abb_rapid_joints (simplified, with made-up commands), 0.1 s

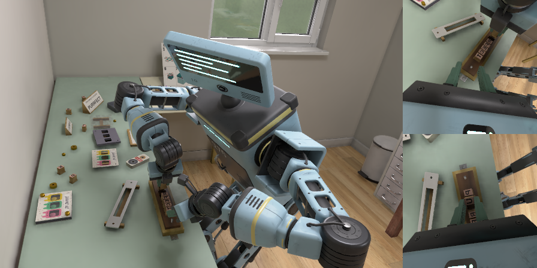R joints 132 6 -100 107 -71 100 -159, 354 -36 80, -14 -40 -90, -97 22 6, 21. L joints 135 71 -109 138 -79 38 -17, 390 143 112, 15 -70 -70, -98 -21 0, 38. Torso joints 341. Base. Camera 754 797 803, -48 -73 -48, -86 49 10
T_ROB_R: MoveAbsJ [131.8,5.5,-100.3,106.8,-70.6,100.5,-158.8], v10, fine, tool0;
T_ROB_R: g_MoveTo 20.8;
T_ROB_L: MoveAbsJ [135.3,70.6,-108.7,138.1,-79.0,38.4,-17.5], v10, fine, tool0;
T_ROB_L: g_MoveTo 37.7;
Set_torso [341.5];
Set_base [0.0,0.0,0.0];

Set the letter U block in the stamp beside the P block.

T_ROB_R: MoveAbsJ [130.6,5.3,-101.6,106.9,-72.1,99.4,-158.6], v100, fine, tool0;
T_ROB_R: g_MoveTo 14.8;
T_ROB_L: MoveAbsJ [135.4,70.6,-108.7,138.2,-78.9,38.4,-17.4], v10, fine, tool0;
Set_base [-0.3,-0.1,0.0];
